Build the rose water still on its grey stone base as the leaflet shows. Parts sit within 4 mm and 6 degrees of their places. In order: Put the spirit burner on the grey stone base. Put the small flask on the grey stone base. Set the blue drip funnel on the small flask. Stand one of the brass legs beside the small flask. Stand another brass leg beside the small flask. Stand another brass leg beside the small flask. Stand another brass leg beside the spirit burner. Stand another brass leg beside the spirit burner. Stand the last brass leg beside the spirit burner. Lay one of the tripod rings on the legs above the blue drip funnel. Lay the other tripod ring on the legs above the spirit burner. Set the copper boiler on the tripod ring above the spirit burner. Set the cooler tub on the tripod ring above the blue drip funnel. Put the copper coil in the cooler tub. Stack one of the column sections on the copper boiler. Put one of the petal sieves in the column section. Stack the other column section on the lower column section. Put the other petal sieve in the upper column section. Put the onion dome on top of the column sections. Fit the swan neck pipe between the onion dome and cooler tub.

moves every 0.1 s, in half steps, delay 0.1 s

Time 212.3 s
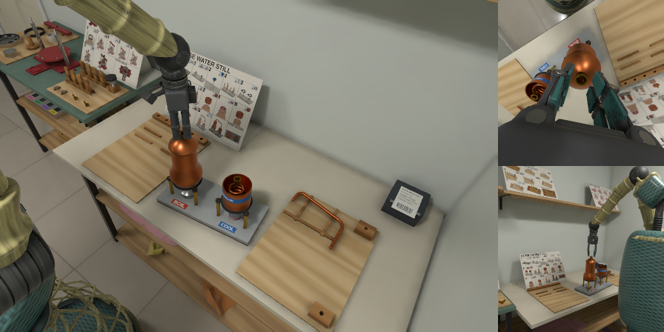C546 R459643428500600501478500598034e401510356

R541444493500480500500
R563472494500470500500
R573504492500464500500
R575526491500464500504
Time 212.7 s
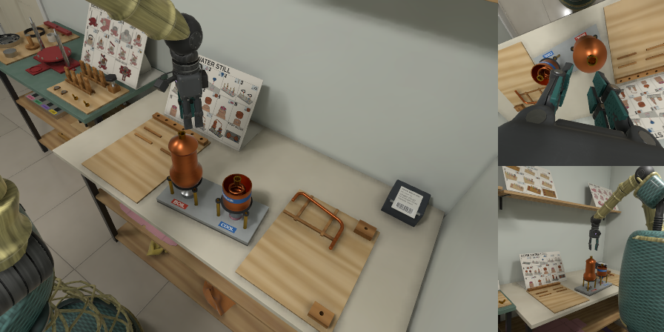C546 R471636427500600501459499591037e412508350

R570536491500464500500
R569536494500464500503
R570538491500464500500
R570538491499464498500
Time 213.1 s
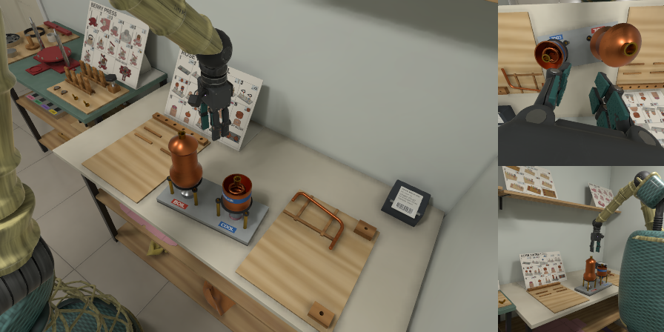C546 R489645424499600500433499574044e433512349

R570538489501464497500
R568538492502464499504
R568536492502464499500
R570538491499464498500
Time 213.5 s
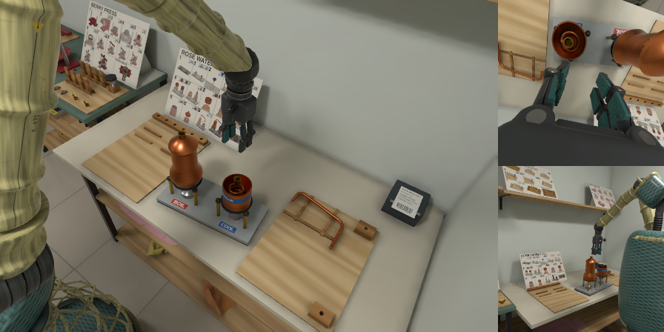C546 R503653423499600500417499555048e451518347

R568538492499466498500
R566538491501466497505
R568536490502464499500
R570536491500464500500
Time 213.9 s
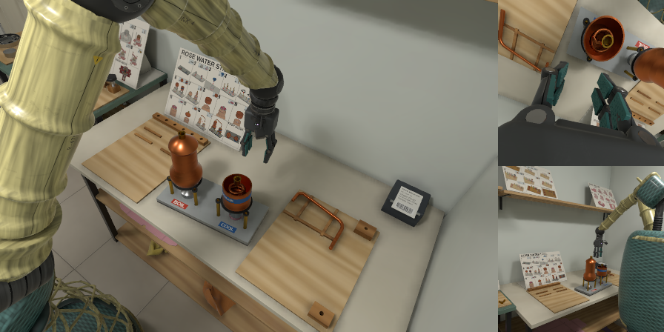C546 R518661421499600500405499530053e468526345

R570536491499464498500
R568536492501464497504
R567536493502466499500
R568538490502466499503
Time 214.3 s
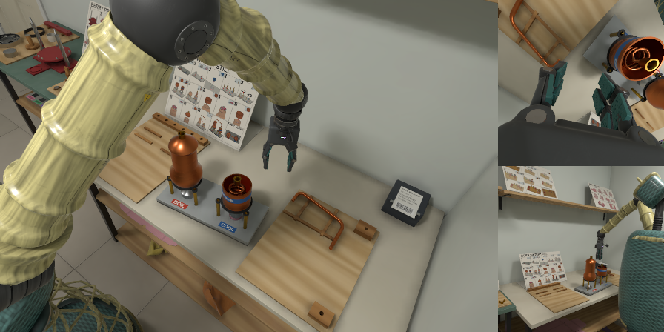C546 R534669419499600500400499503057e483537341

R570538491501464497500
R568536492499464498500
R568534490499464498500
R568536490502464499504e556558478
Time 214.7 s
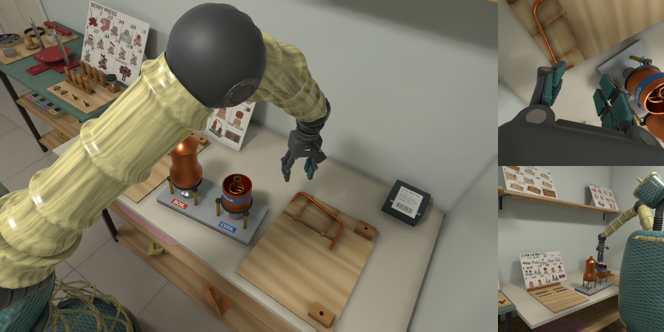C546 R550677417499600499403499475060e496548338

R568538490502466499500e554560479
R570538491501466497500e548560485
R568536492501464497500
R567534493502464499504
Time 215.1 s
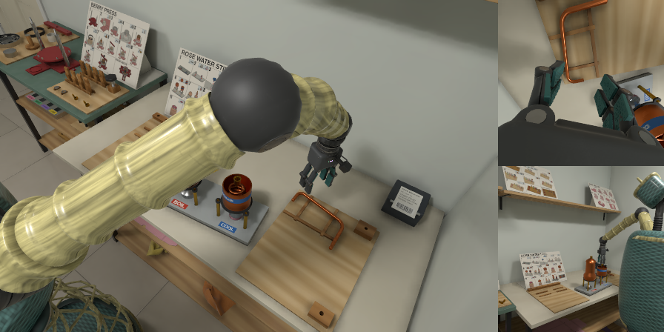C546 R565686415499600500414499450065e507562334

R561534491500468500500
R553536492499472498500
R538536497501478497500
R521534497501484497500
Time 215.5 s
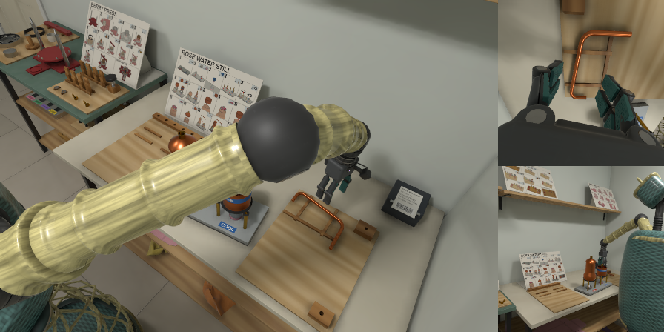C546 R577694413499600499427499432069e514574334

R508528499
R502520499
hold
R498500501
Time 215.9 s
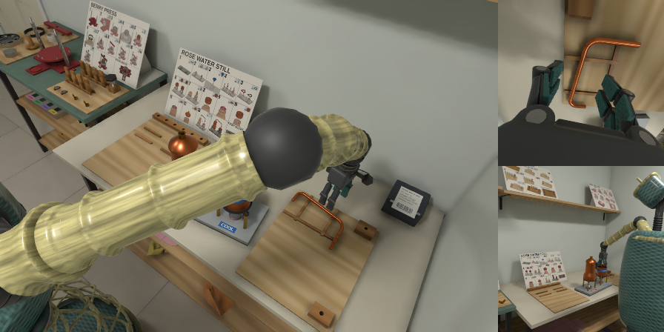C546 R579699413500600499429499430069e515577335

hold
hold
hold
R493510505500500500487
R490524511500500500467
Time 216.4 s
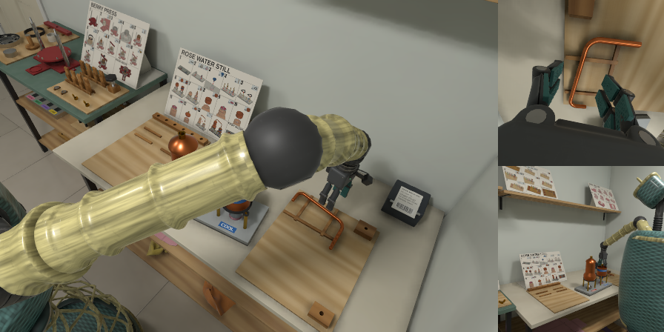C546 R579699413500600500429500430069e515577335

R487540515
R487550515
R491550508
R495546504
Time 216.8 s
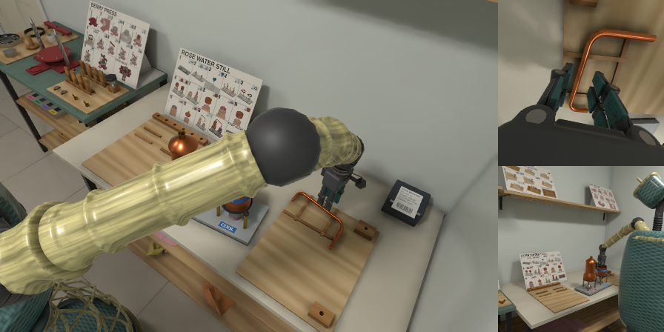C546 R576710416500600499429499430035e517582341

R498538501
R500530500
R500522500
R498512501
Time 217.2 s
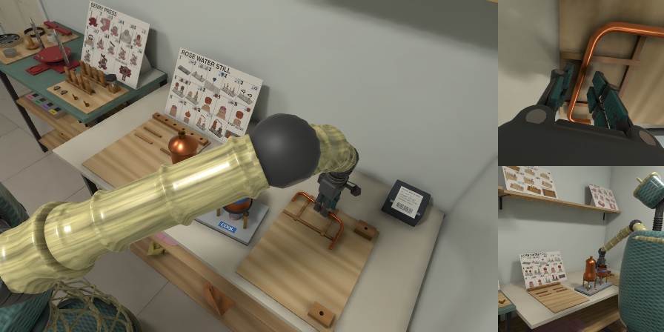C546 R576717416500600499429499430036e518586343

R497504499
R497500499
hold
R498498501500500500464
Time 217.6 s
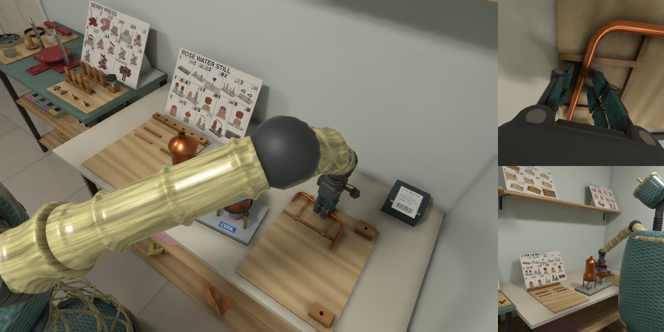C546 R576719416500600500429500430036e518586343

hold
hold
hold
hold
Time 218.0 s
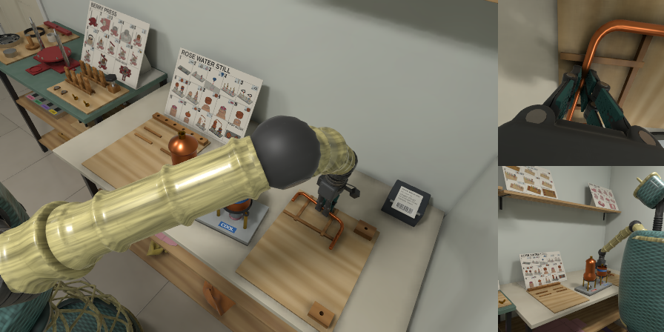C546 R576719416500600499429500430011e518586343

hold
R498486501
R498470501
R498450501e496478480
R500440500e494474476
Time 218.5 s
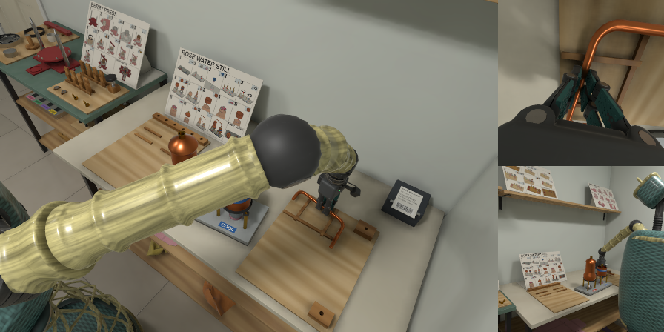C546 R576715416500600500429500430011e517583341

R499444498e493472484
R497454499
R499464503
R498476501
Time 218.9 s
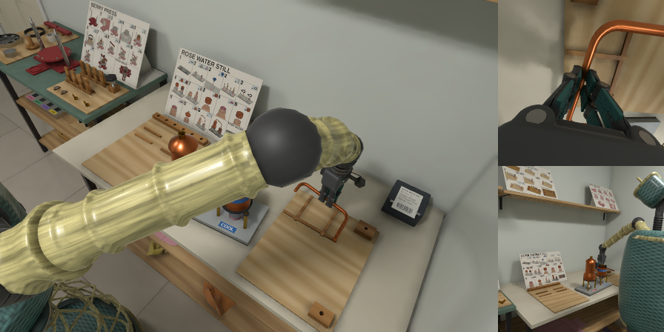C546 R576703416500600500429500430011e516578338

R498486501
hold
hold
hold
B496500500
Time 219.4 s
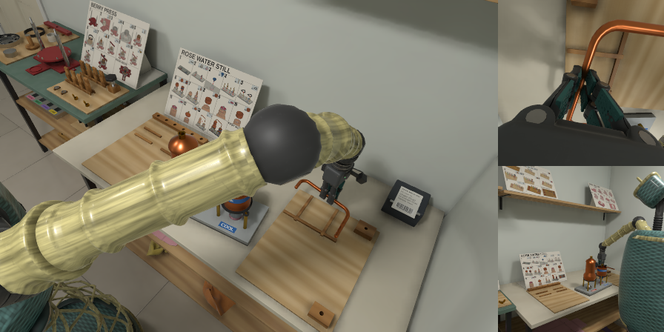C546 R576701416500600500429500430011e515577337

B486500500
B472500500
B459500501
B451500502
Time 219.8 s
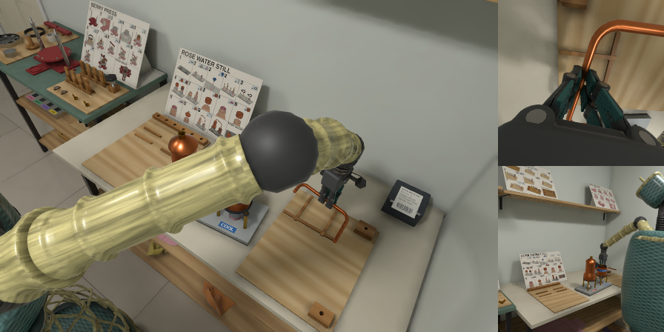C546 R573702408500600499429499430011e510577327

B444500501
B443500501
B446500501
B453500500
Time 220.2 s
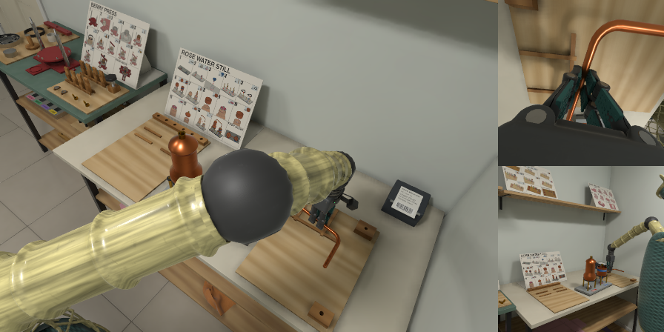C546 R561701387500600500429500430011e499577306

B464500500
B477500500
B490500499
hold
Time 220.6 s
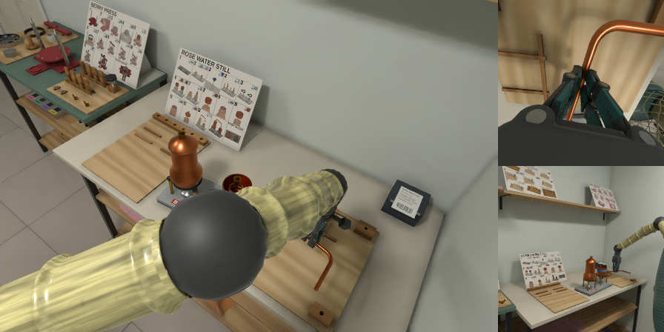C546 R555701375500600500429500430011e494577296

hold
hold
hold
hold
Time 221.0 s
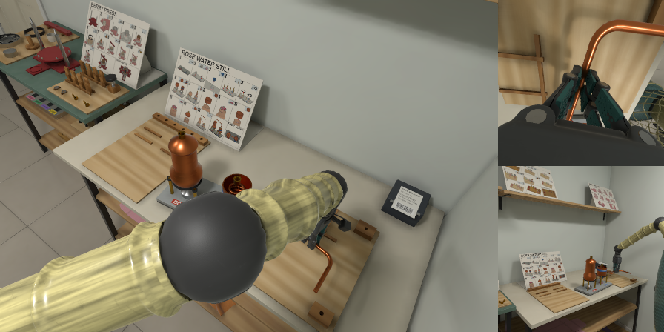C546 R555701374500600500429500430011e494577296

hold
R498482501504500494500
R498460501508500488500
R498434501514500483500
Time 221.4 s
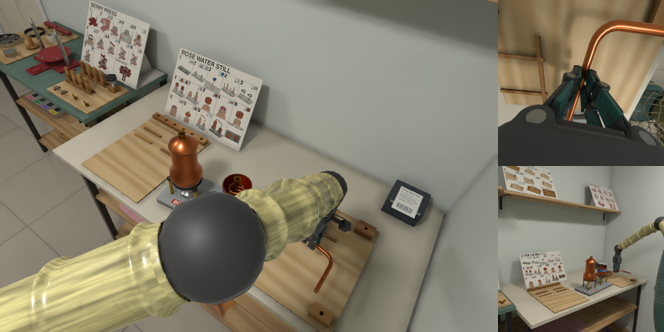C546 R555699375503600502429503430011e493573294

R499418503518498477500
R499408503521500473500
R501404502523500472500
R501404502523500472500
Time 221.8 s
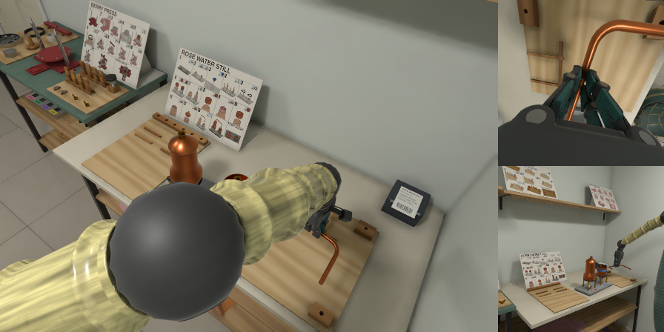C546 R555681375521596516432526432011e484557284

R499402503524502474500e445428465
R497400503524502476500
R497398503526500475500
R487400506527500477500
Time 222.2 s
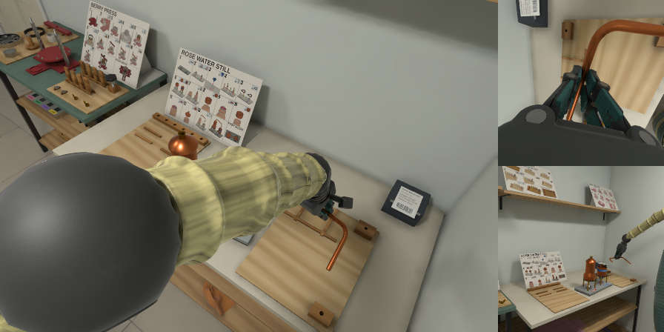C546 R556660375539586534439552440011e471541277

R474406511528500479500
R463426514525500482500
R455450517520500487500
R453464518517498488500e397446600
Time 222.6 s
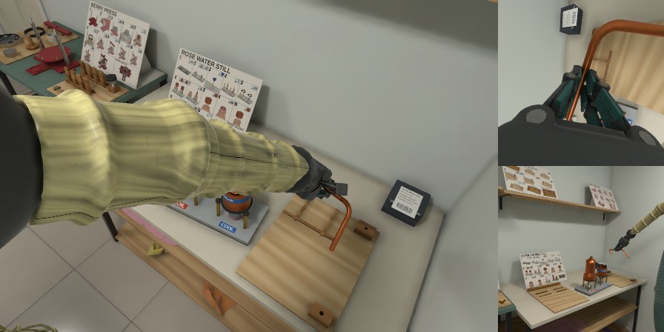C546 R549642378551570550448571452011e451525286

R449472518518498490500e393456615
R442480521519498489500e400472611
R437486521521496489500e412486602
R428490525525494487500e423494588
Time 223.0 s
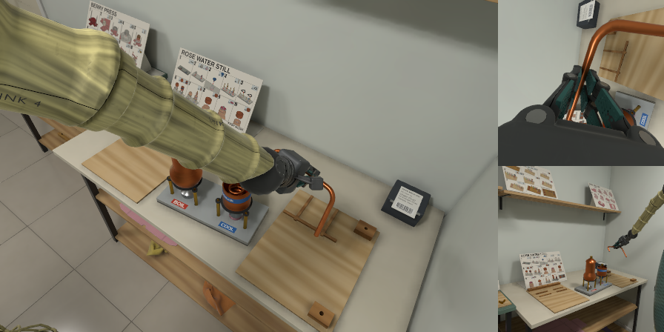C546 R538636382555558560455581463011e429518309

R416494528528492485500e434500575
R408496529530490485500e449506562
R406494530532490484500e469508544
R408496529533488486500e488510532
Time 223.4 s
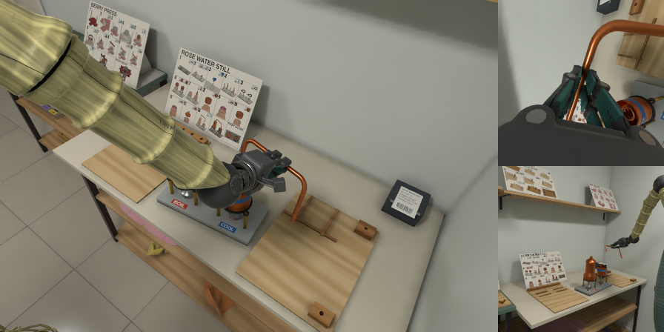C546 R519635388556537574467592479011e417519323

R413498530531486486500e500514526
R413498531530484485500e512516523
R412498532530484485500
R416506537525486487500
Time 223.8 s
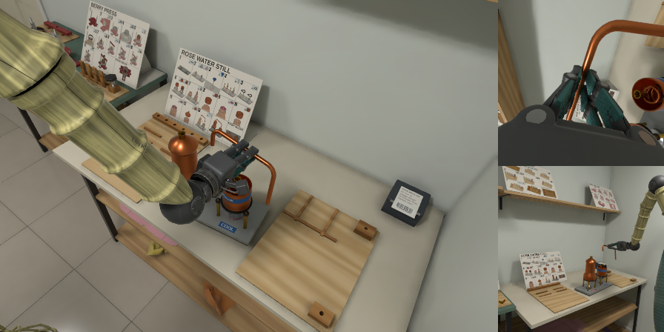C546 R499634395551512585479598499011e417522329

R425514544516490491500
R440522548509494496500
R456524543
R470520531e500516524
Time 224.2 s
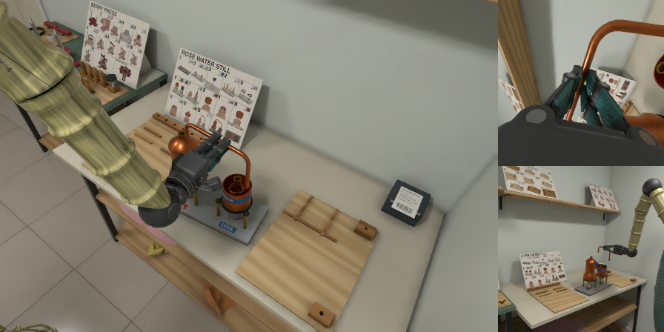C546 R485637404546500589484598508011e415527339

R480512520e501510513
R490506511e499506507
hold
hold
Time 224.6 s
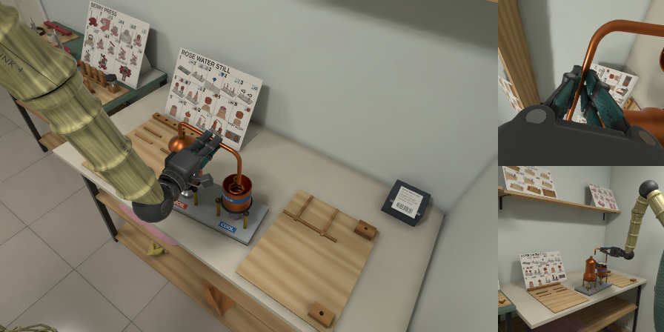C546 R481640408546500589484598508011e415528341

hold
hold
hold
R499500507
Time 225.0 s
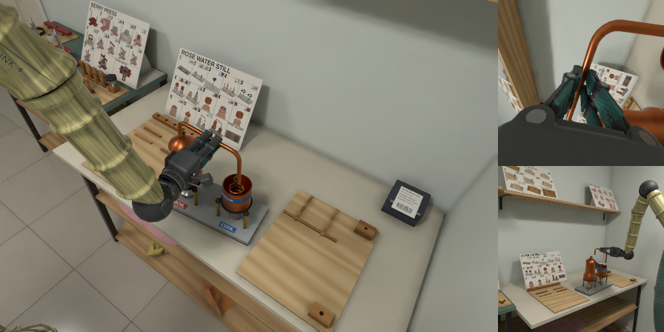C546 R481640408546500589484598508011e415528341

R497502514502498499500
R497504519
R498506521
R495504519
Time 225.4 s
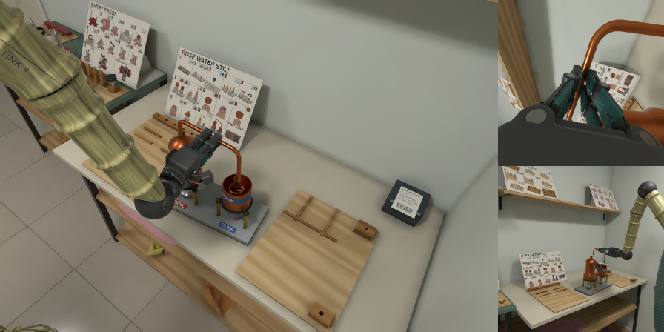C546 R481641412545500589484598509011e415530343

R495504518500498500500
R497504514
R500504509
hold
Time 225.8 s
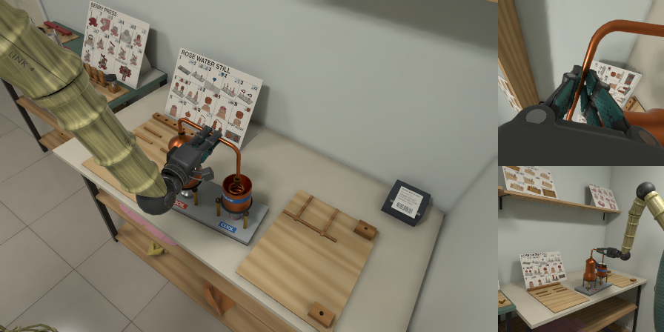C546 R481642415544500590484598508011e415531345

hold
hold
hold
R498500501
R498502501
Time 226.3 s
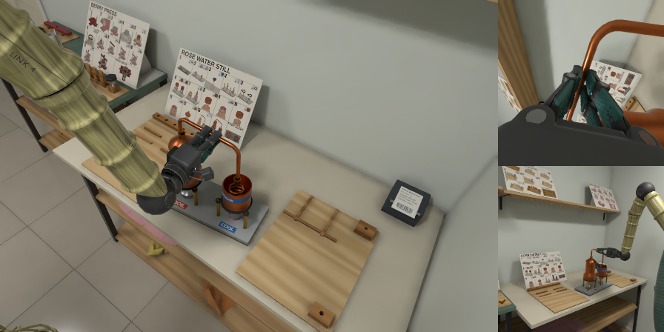C546 R480642415544500590484598508011e415531345

R500506500
R500510500
R500510500
R499510498
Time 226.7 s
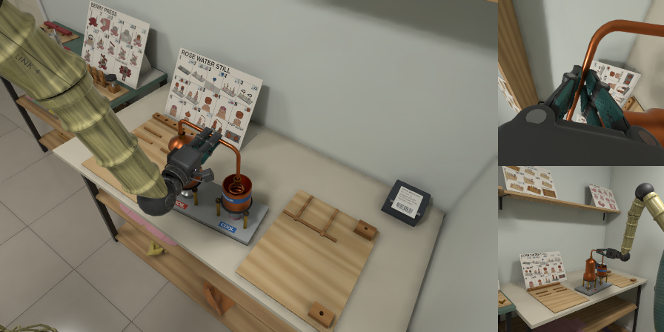C546 R481644415544500590484598508011e416532347

R497510499
R498512501
R500512500
R500510500
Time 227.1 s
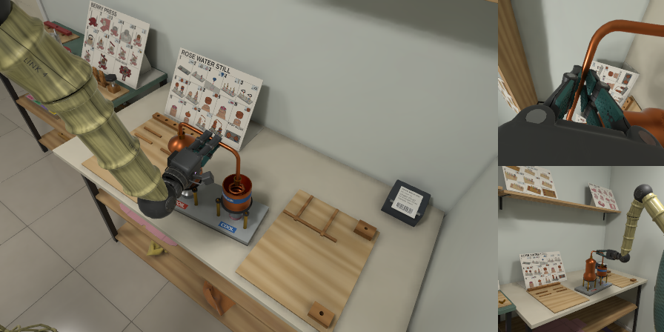C546 R480647415544500590484598508011e418534348

R500508500
hold
R500500500
hold
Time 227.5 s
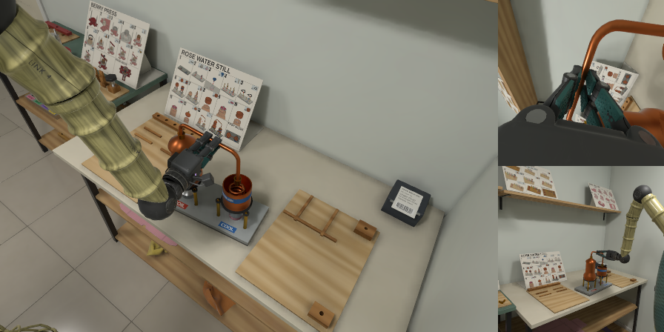C546 R481647415545500590484598508011e418535349

hold
hold
R498500501
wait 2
R500500500500500500525
hold
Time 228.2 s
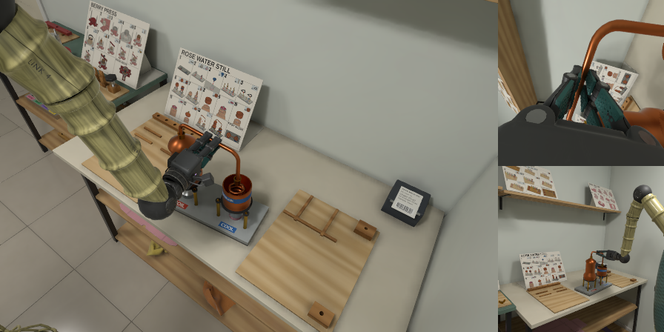C546 R480647415545500590484598508011e418535349

R497500499
hold
hold
R496500491
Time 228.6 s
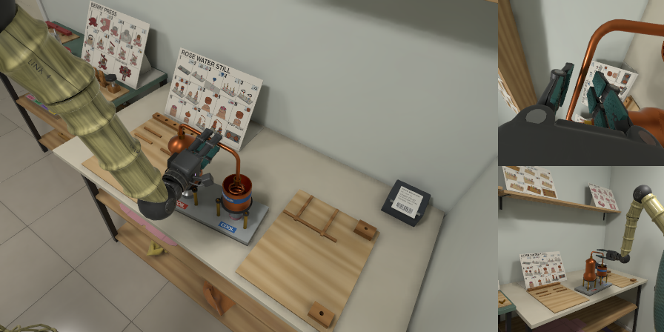C546 R480647415545500590484598508036e418535349

R490500476
R483492457
R480480439500500500506
R494458437
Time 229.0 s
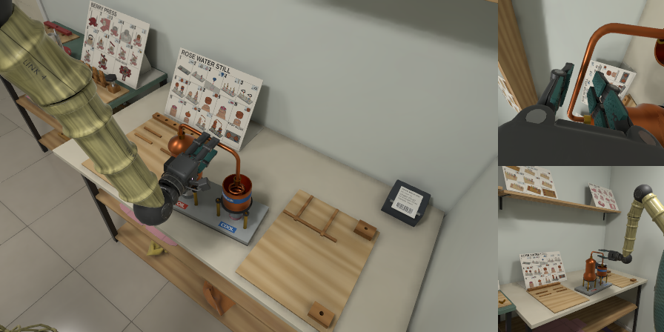C546 R478646408545500589484598508036e416531345

R521434447500500500510
R534424459e481446421
R534424463500500500513e480450419
R529434467
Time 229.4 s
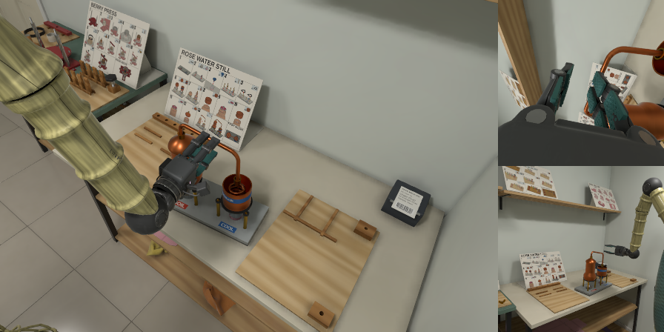C546 R482632396545500590484598508048e412520329

R526444474
R518458481
R511470486499500498500
R508482492
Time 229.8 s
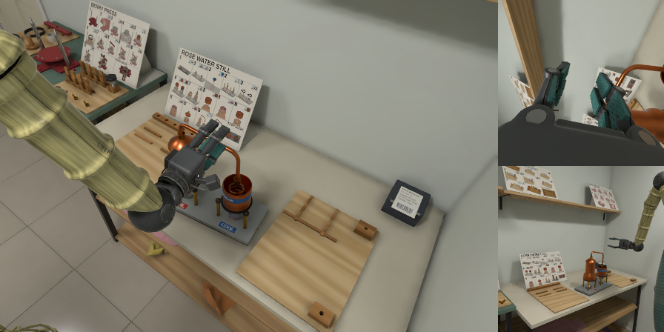C546 R487621390545500590484598508049e408515320

R503492497500500500500
hold
hold
R498500501
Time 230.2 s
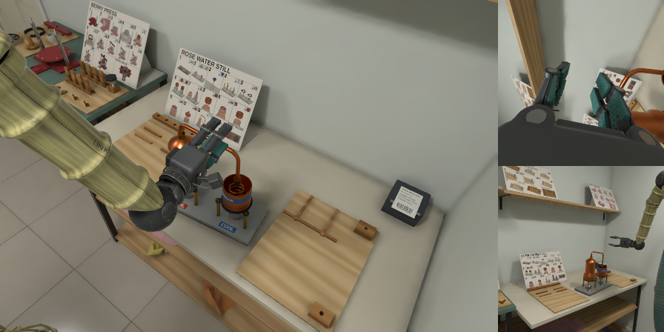C546 R488620390545500590484598508049e408515319

hold
hold
hold
hold
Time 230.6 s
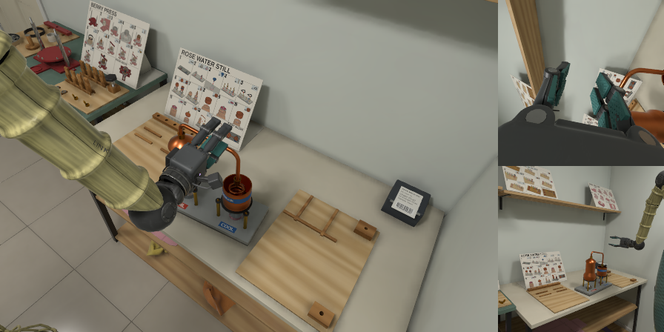C546 R487620390545500590484598508049e408515319

hold
hold
hold
hold
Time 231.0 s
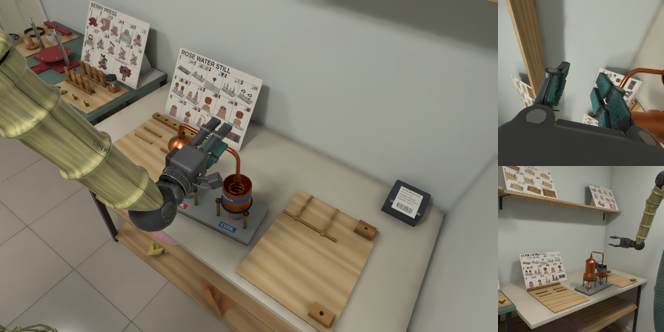C546 R487620390545500590484598508049e408515319

done
